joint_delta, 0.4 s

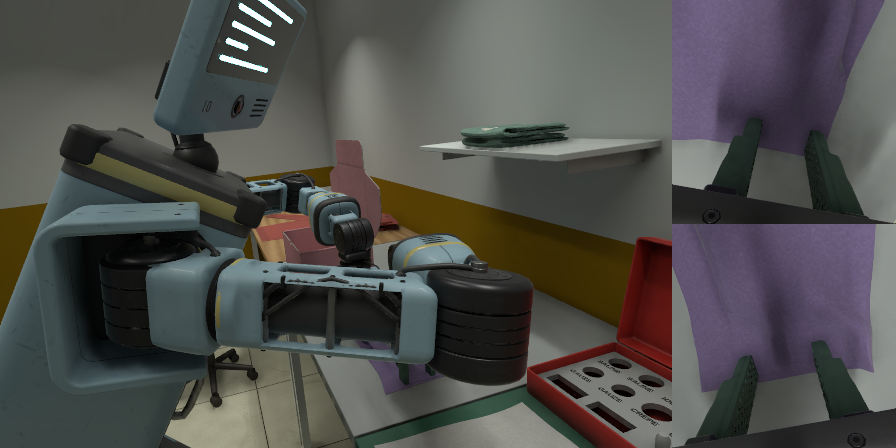R joints 114 32 -97 111 81 -82 -13, 448 -107 14, -1 1 -100, 100 6 0, 43. L joints 117 33 -102 117 81 -79 -2, 421 112 14, 0 0 -100, -100 -5 0, 35. Torso joints 355. Base. Camera 149 -725 466, 26 94 -24, 95 -29 -10

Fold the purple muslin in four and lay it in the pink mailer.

R497503499510499499507507 L496501499504502500503504 B500500500
